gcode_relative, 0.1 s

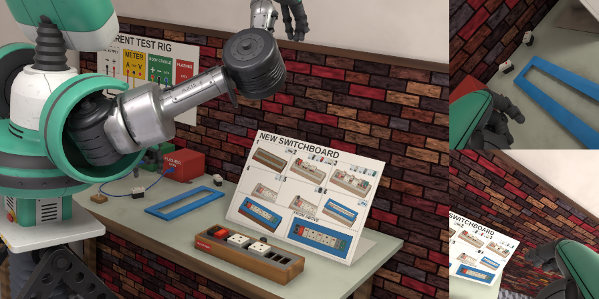R 475 -147 607, 0 0 -100, 100 0 0, 96, tips 15 -12 123, 21 106 124, 4 106 125, -13 107 122, -28 104 102. L 455 373 107, 0 1 -100, -100 4 0, 44, tips 15 -6 125, 15 -88 126, 7 -44 74, -10 -41 66, -21 -39 60. Base. Camera -392 -1102 744, 59 75 -31, 80 -60 6

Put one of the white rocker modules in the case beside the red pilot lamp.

T2 G91 G1 X-0.6 Y14.0 Z-8.2 A0.0 B0.0 C-0.6 S44.0
